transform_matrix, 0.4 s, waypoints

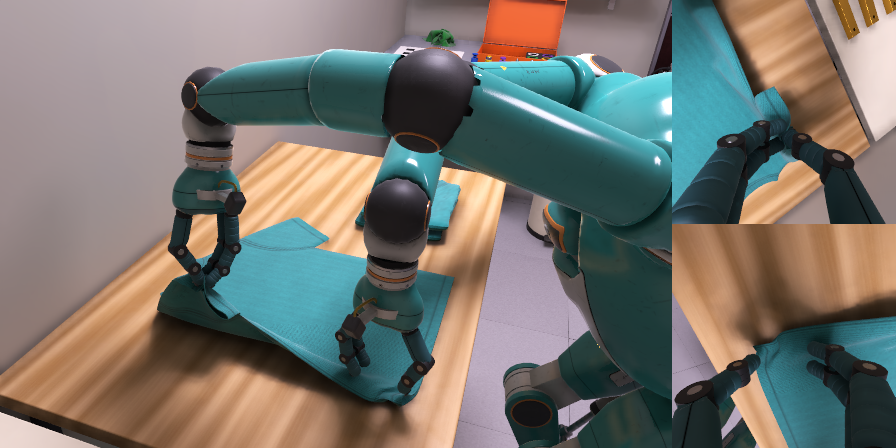R 412 270 38, 1 4 -100, 89 -45 -1, 51, tips 0 -35 145, 12 33 147, -12 33 147. L 663 217 127, 5 26 -97, 71 67 22, 0, tips 0 6 147, 12 -5 147, -12 -6 147. Base. Camera 403 811 572, 12 -86 -50, -99 -15 2
right matrix: 0.452 0.892 0.009 0.412 0.891 -0.452 0.040 0.270 0.040 -0.010 -0.999 0.038; gripper: 0.051; thumb: 0.000 -0.035 0.145; index: 0.012 0.033 0.147; middle: -0.012 0.033 0.147
left matrix: -0.704 0.708 0.051 0.663 0.695 0.672 0.255 0.217 0.146 0.215 -0.966 0.127; gripper: 0.000; thumb: 0.000 0.006 0.147; index: 0.012 -0.005 0.147; middle: -0.012 -0.006 0.147
base: 0.000 0.000 0.000

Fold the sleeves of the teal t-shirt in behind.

right matrix: 0.437 0.899 0.005 0.414 0.899 -0.437 0.013 0.273 0.014 -0.001 -1.000 0.023; gripper: 0.049; thumb: 0.000 -0.034 0.146; index: 0.012 0.032 0.147; middle: -0.012 0.032 0.147
left thumb: 0.000 -0.025 0.126; index: 0.012 0.019 0.134; middle: -0.012 0.019 0.134
